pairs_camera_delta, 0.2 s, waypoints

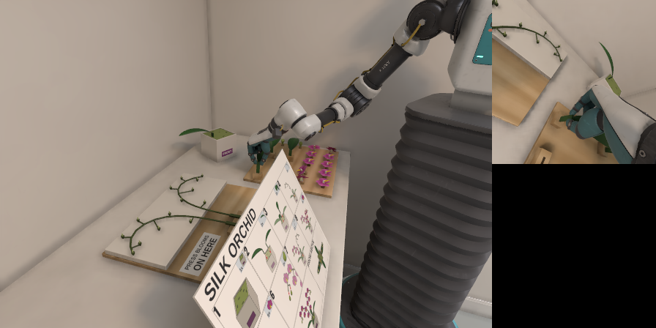R 45 -9 999, 2 83 56, -94 -18 30, 1, tips 15 35 124, 16 57 125, 6 45 63, -10 42 56, -22 41 51. Base. Camera 1333, 2 -89 -46

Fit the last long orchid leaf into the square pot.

position x=-2 y=-30 z=-7 rotation rx=-0.2 ry=-0.4 rz=+0.1 grip=-1 thumb thumb_x=+1 thumb_y=+13 thumb_z=-5 index index_x=+2 index_y=-13 index_z=-5 middle middle_x=+0 middle_y=+0 middle_z=+0 ring ring_x=+0 ring_y=-1 ring_z=+1 little little_x=+1 little_y=-1 little_z=+1 | base forward=+0 left=+0 turn_left=+0.0
